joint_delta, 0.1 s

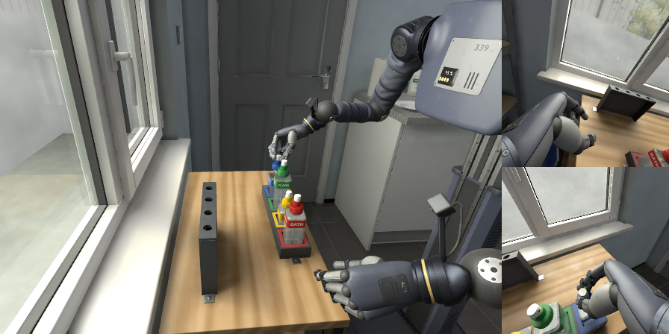R joints -21 35 -4 128 4 -57 93, 447 -280 164, 46 46 -76, 66 -75 -7, 11, tips 15 32 124, 24 54 126, 6 61 125, -10 42 56, -22 42 51. L joints 39 66 -74 100 7 -1 125, 533 223 178, 16 -80 -57, -98 -19 0, 16, tips 15 -25 124, 15 -69 125, 6 -43 74, -10 -40 66, -22 -39 60. Torso joints 777. Camera 776 546 556, -25 -86 -44, -97 26 3

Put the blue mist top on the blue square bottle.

R500498498495497503498489t501511497i499496498m500495498r500500500l501499501 L500500500500500500500499t500500500i500501500m500500500r500500500l501500499
